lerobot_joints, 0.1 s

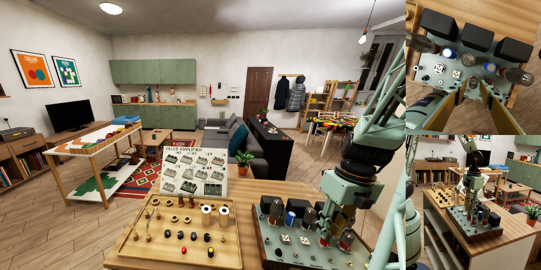R joints 54 11 136 0 33 -40, 301 -380 1026, 0 0 -100, -26 -97 0, 41. Torso joints 75. Base. Head -17 20. Camera 70 183 1545, 90 -27 -34, -29 -96 0
{"j1.pos": 54.5, "j2.pos": 11.0, "j3.pos": 135.6, "j4.pos": 0.1, "j5.pos": 33.1, "j6.pos": -39.6, "grip.pos": 24, "t1.pos": 74.6, "forward.pos": 0.0, "left.pos": 0.0, "turn_left.pos": 0.0, "pan.pos": -16.6, "tilt.pos": 20.1}

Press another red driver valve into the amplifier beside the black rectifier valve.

{"j1.pos": 53.6, "j2.pos": 7.4, "j3.pos": 133.4, "j4.pos": 0.0, "j5.pos": 39.0, "j6.pos": -38.7, "grip.pos": 24, "t1.pos": 74.6, "forward.pos": 0.1, "left.pos": 0.0, "turn_left.pos": 0.0, "pan.pos": -16.6, "tilt.pos": 20.1}
